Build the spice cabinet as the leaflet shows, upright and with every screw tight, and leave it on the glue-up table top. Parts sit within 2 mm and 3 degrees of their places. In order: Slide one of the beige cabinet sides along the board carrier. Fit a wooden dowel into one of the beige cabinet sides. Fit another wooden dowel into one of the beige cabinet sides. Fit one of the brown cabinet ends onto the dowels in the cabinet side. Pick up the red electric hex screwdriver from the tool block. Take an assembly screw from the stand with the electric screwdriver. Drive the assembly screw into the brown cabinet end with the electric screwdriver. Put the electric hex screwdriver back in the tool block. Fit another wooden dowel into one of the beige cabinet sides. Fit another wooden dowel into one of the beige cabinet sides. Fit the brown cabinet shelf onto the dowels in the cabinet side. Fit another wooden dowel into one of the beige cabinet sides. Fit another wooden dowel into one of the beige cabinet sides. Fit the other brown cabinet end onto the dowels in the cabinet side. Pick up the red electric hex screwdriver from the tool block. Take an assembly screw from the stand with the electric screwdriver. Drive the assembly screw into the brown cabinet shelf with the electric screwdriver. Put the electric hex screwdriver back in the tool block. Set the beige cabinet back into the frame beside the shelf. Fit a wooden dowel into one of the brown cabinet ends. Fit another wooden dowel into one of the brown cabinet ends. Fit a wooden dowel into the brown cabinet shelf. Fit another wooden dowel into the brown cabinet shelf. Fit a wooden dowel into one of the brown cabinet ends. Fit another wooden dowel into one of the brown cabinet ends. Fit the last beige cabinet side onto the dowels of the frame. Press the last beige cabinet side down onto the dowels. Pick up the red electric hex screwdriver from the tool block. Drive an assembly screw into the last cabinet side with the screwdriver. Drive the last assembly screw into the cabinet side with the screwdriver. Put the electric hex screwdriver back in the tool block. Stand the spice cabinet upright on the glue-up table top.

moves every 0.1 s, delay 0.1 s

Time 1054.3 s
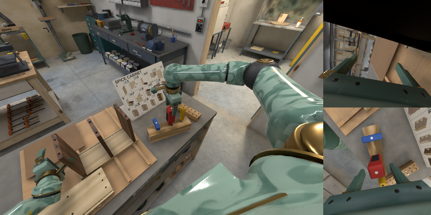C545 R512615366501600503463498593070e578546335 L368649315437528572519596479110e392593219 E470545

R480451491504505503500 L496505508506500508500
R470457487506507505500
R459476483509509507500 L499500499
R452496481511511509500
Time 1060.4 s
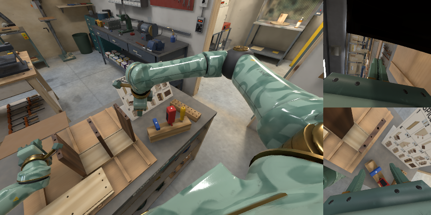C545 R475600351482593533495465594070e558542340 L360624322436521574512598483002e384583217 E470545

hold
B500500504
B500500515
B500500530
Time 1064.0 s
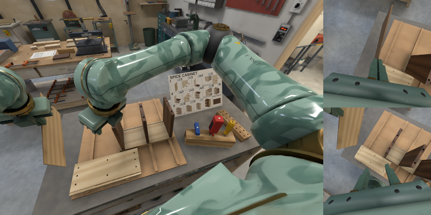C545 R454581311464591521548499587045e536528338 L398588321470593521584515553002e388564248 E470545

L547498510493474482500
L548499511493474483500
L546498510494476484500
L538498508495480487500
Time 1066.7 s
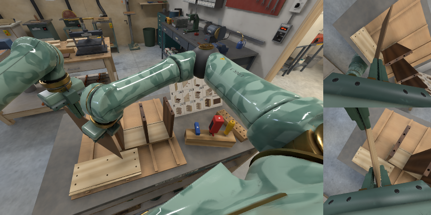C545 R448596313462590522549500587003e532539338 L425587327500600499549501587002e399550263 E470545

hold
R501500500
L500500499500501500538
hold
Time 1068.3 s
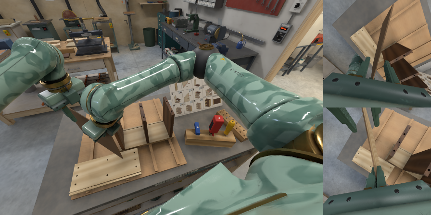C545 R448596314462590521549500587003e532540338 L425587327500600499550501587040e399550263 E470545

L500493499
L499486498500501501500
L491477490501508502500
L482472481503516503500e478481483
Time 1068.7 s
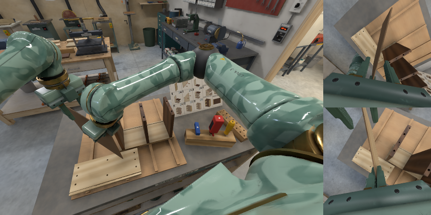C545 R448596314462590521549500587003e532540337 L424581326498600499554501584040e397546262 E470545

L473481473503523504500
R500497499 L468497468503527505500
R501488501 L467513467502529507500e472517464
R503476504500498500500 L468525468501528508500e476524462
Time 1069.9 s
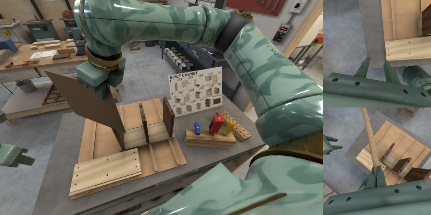C545 R457557327461591515535500594003e548520338 L385605289480595522596523485040e379576211 E470545

R528480538501488501500 L471530471501527509500
R530490541501487501500 L472529472501526508500
R530498542501487500500 L477523477501521507500e506500458
R530504543501487500500 L483517483501515505500
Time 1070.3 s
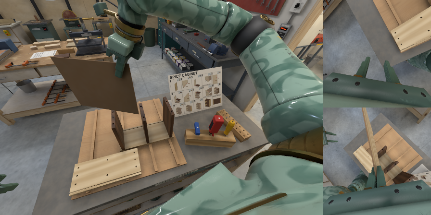C545 R468551341459591508518500598003e559524339 L374616278480593530583533456040e380579193 E470545

R530509542501487500500 L492509491500508503500
R531511542501486500500 L498503497500503501500
R531511542501486500500
R531510542501487500500
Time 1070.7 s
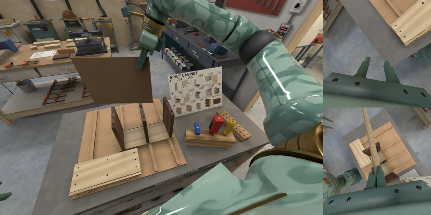C545 R483556362459591498494500600003e569532338 L370619275480592533577536447040e382578185 E470545

R530510541501487500500
R529510540501487500500
R524508533501489500500
R517505524501492500500
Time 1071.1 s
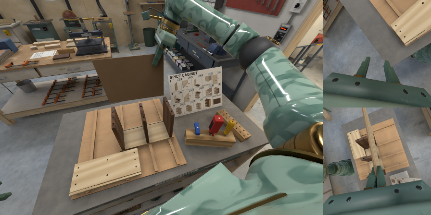C545 R495560378461591490476500597003e568535338 L370619275480592533577536447040e382578185 E470545

R509503511
hold
R500499499
R500498500500500501500
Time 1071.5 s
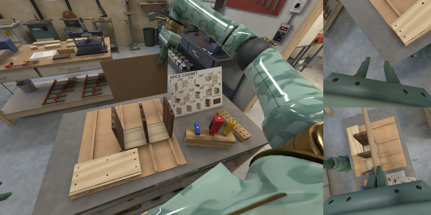C545 R497561381461592490473499596003e568536339 L370619275480592533577536447040e382578185 E470545

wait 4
R500499499
hold
hold
R496502496500499500500
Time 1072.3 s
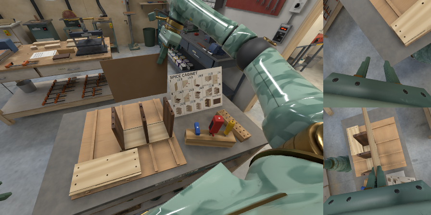C545 R497561381461591490473499596003e568536339 L370619275480592533577536447040e382578185 E470545

R492506493500498499500
R492507493500499498500
R495506496
R498507499
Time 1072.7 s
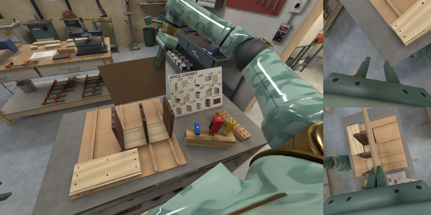C545 R494564379463592490471499596003e566537339 L370619275480592533577536447040e382578185 E470545

R500508499500500500500
R499505499
R498502498
R497499498
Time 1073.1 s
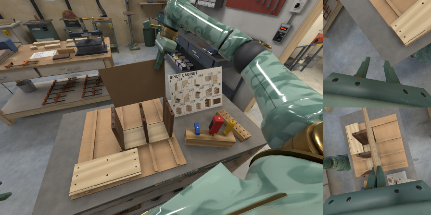C545 R494566379464593490471499596003e566538339 L370619275480592533577536447040e381578185 E470545

R497499498
R497499499500499501500
R498499499
R498499498499498501500
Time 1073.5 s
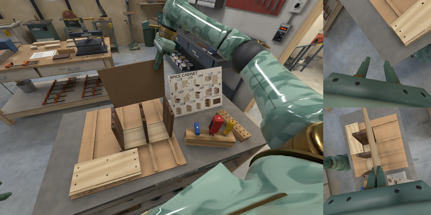C545 R493566379465593490471499596003e565538339 L370619275480592533577536447040e381578185 E470545

hold
R498499498499498502500
R500499498499498501500
R500499498499498501500
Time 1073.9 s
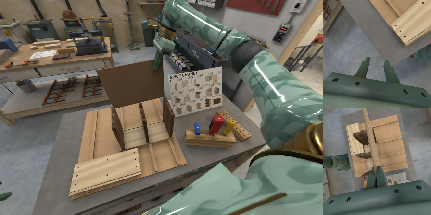C545 R492566378464593489469499595003e565538339 L370619275480592533577536447040e382578185 E470545

hold
hold
R499499498499499500500
R499499498499500500500
R499500498499501501500
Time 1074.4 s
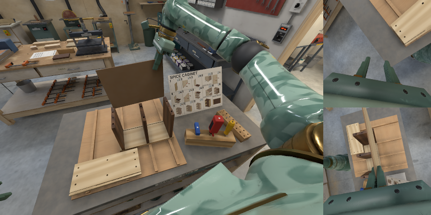C545 R492566378464593490469499595003e565538339 L370619275480592533577536447040e382578185 E470545

R499500499
R499500499499500501500
hold
R499499499
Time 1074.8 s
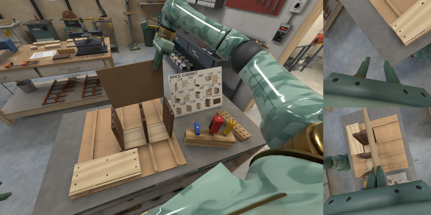C545 R492567378464593489470499595003e564538339 L370619275480592533577536447040e381578185 E470545

hold
R499501499
R499504499
R499506499500500501500
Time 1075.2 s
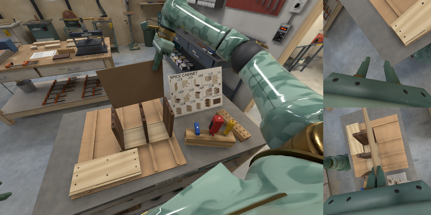C545 R491567378464593489470499595003e564538339 L370619275480592533577536447040e381578185 E470545

R499505499
R499504499
R500499499
R500499500499500501500
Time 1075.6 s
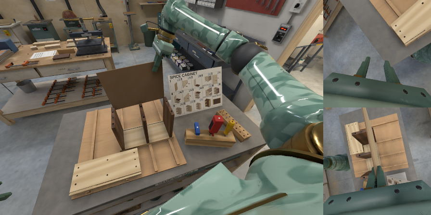C545 R491568378465593490470499595003e565539339 L370619275480592533577536447040e382578185 E470545

hold
hold
hold
hold
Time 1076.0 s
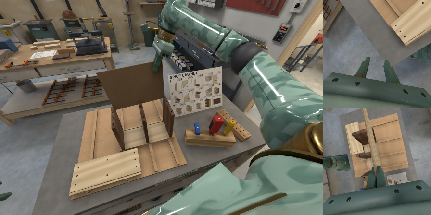C545 R491568378465593490470499595003e565539339 L370619275480592533577536447040e382578185 E470545

R499500499
hold
R499500498500501501500
R500500497
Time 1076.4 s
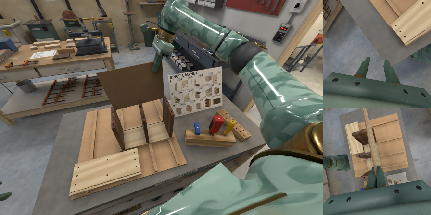C545 R491568378465593490470499596003e565539339 L370619275480592533577536447040e381578185 E470545

R500500496499502502500
R500500496
R500500496499501501500
R500499496499502501500
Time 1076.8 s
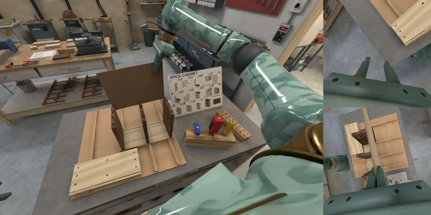C545 R492569377464593491472498596003e566539339 L370619275480592533577536447040e381578185 E470545

R500500496498502501500
hold
hold
R499500500498500501500
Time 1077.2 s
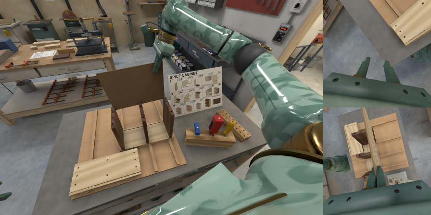C545 R492569376464593492473498596003e567539339 L370619275480592533577536447040e381578185 E470545

R498501502498499501500
R498502502
R499503501499499502500
R501503500
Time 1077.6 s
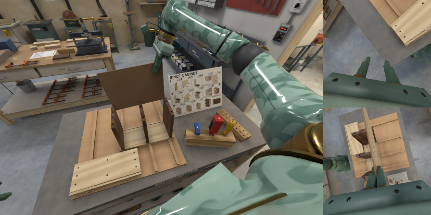C545 R492570377464593490472499596003e566540339 L370619275480592533577536447040e381578185 E470545

R502505500
R503508501499500503500
R504511501499500503500
R504513501499500503500
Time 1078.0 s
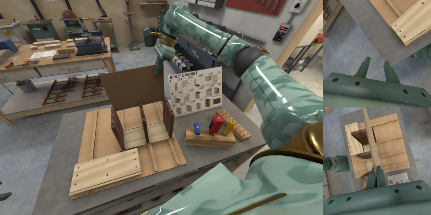C545 R493573378462592489472500596003e568542339 L370619275480592533577536447040e382578185 E470545

R503517500499500503500
R503522500
R502525500
R501529500
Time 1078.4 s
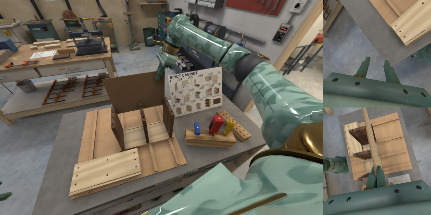C545 R494582378460591488472500596003e570548338 L370619275480592533577536447040e382578185 E470545

R500530500
R501531499
R501530499
R501530500
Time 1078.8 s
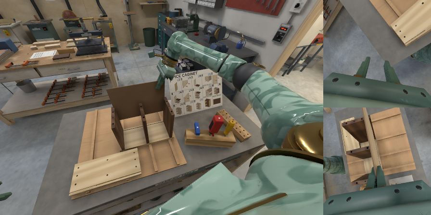C545 R494594378459591488472500596003e571552337 L370619275480592533577536447040e382578185 E470545

R500530500
R500530500
R501531499
R501530500
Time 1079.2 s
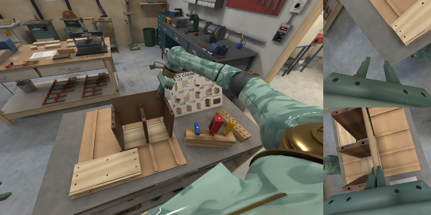C545 R494609378459591488472500596003e570560335 L370619275480592533577536447040e382578185 E470545

R501524500
R500517499
R500508499
R500502500
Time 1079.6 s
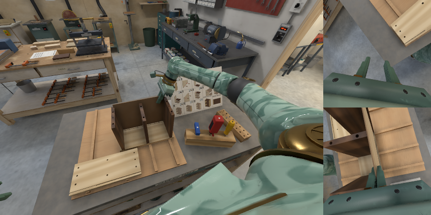C545 R494617378459591488472500596003e569564334 L370619275480592533577536447040e382578185 E470545

hold
hold
R500500499
R501503500
R501505500
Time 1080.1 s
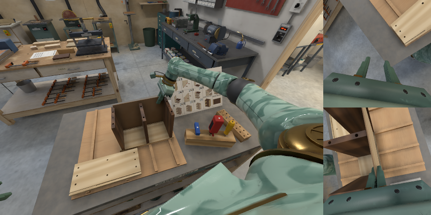C545 R494618378459591488472500596003e569564334 L370619275480592533577536447040e382578185 E470545

R501505500501500500500
R500505500
R501505500
R501505500
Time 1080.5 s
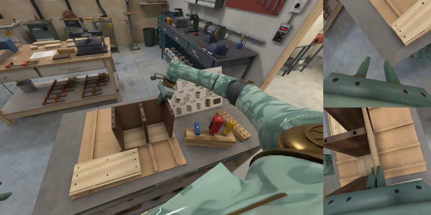C545 R494621378459591489472499596003e569565334 L370619275480592533577536447040e382578185 E470545

R501505500
R501506500
R501507500
R500500500
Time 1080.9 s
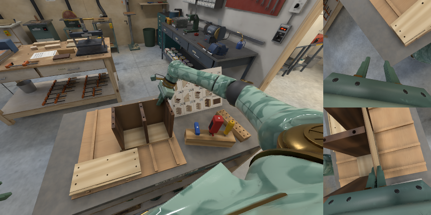C545 R494621379459590489472499596003e569566334 L370619275480592533577536448040e382579186 E470545

hold
hold
hold
hold
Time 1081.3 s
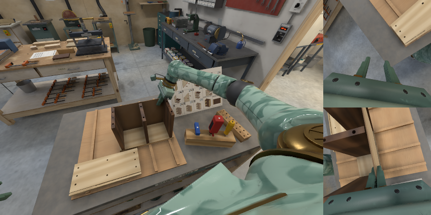C545 R494621378459590489472499596003e569566334 L370619275480592533577536447040e382578185 E470545

hold
R500500500500500499511
hold
hold
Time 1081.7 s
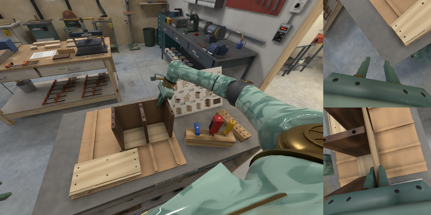C545 R494621378459591488471499596014e569566334 L370619275480592533577536447040e382578185 E470545

hold
R504493501
R509482502
R512473503500500501500
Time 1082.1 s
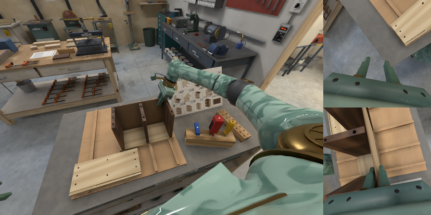C545 R496618379460591489472499596014e570564334 L370619275480592533577536447040e382578185 E470545

R513470503
R511477503
R505488502
hold
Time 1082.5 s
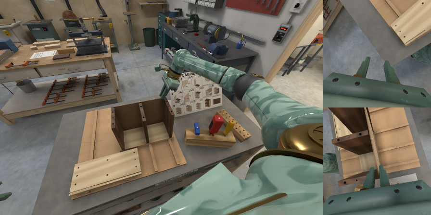C545 R500609380459590489472499596014e574560334 L370619275480592533577536447040e381578185 E470545

hold
hold
R501499499 L500500500
Re501501501 L500503500e495494499
R500499500e501504502 L501508500e491492498
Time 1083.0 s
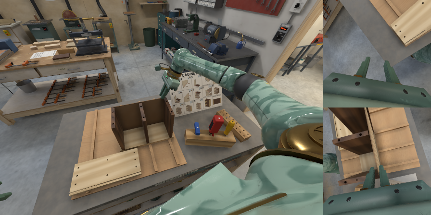C545 R500609380459590489471499596014e574560334 L370619275480592533577536447040e382579185 E470545

R500499500e501507502 L501512499e491496498
Re502509503 L501515500e493502499
Re502510503 L500517500e494506500
Re502510504 L500519499e494509500
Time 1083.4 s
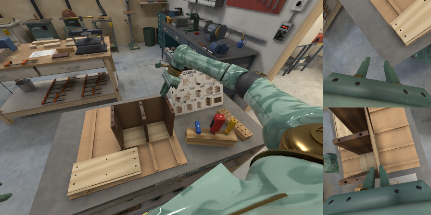C545 R500603379459590489472499596014e575558334 L371620274479592533577536448040e378572184 E470545

Re501511504 L500519499e494510500
Re501512504 L501519500e495511501
Re501511503 L501517500e496510501
R500500499e500509503 L501515499e496508500
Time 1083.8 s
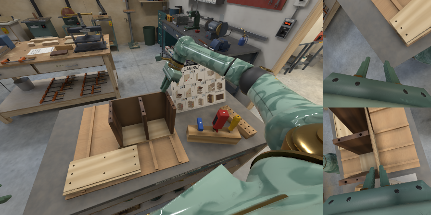C545 R501595378459591489472499596014e577554334 L371619273479592533577536448040e377568183 E470545

Re500507503 L500511499e497506500
L500508500e498504501
R500500500 L500504500e498500501
hold
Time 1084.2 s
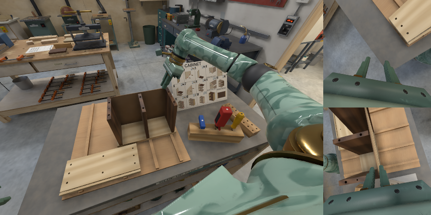C545 R502590377459591489471499596014e578552334 L372619272479592533577536448040e376565182 E470545

hold
hold
hold
R512500499500501499500
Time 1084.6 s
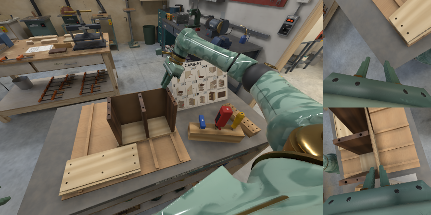C545 R502589377459591489471499596014e578552334 L372619272479592533577536448040e376565182 E470545

R525501499500502497500
R541503499499504496500
R551506498499506495504
R555510498500507494500
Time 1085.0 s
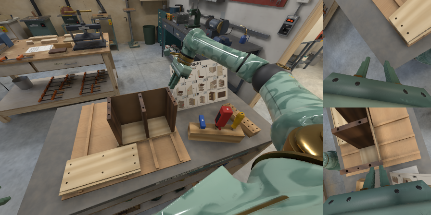C545 R517591377463593490477501597018e588550330 L372619272480592533577536448040e376565182 E470545

R554514498500506494500
R553518498500506494500
R553521498500506494500
R552522498500506494500
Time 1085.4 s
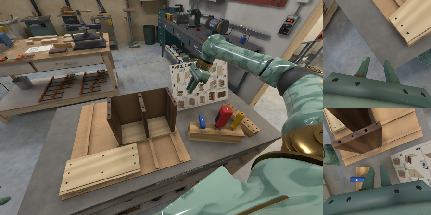C545 R540598376471595494487502599018e601549322 L372619272480592533577536448040e376565182 E470545

R552522498500506494500
R551522498500507494500
R552522498500507494500
R553521499501506494500
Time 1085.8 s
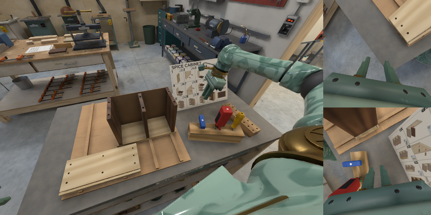C545 R559607375477597496495503600018e608547316 L372619272480592533577536448040e376565182 E470545

R552521499501506494500
R552521498500506494500
R552522498500506494500
R551521498501507495500
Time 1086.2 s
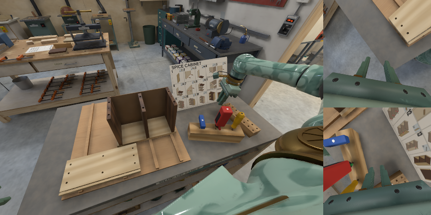C545 R584618375486599498506503600018e615544309 L372619272480592533577536448040e376565182 E470545

R552522498501507494500
R552521498501506494500
R552521498500506494500
R552521498500506494500
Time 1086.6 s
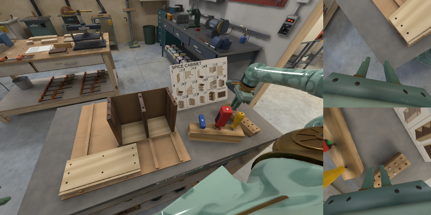C545 R604626374493600500514501599018e616543307 L372619272480592533577536448040e376565182 E470545

R549520498501506494500
R540517499501505495500
R529512499501504497500
R515506499
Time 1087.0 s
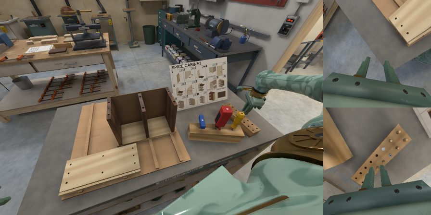C545 R624635373500600501523500597018e615547308 L372619272480592533577536448040e376565182 E470545

hold
R500499500500500499500
hold
hold
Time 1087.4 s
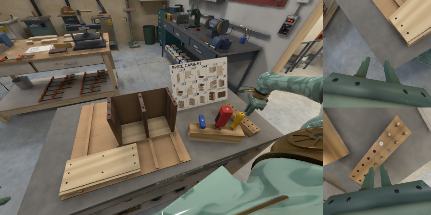C545 R625635373501600501523499597018e615547308 L372619272479592533577536448040e376565182 E470545

R500500500
R500500500
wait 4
R499507499
R498514498499501501500
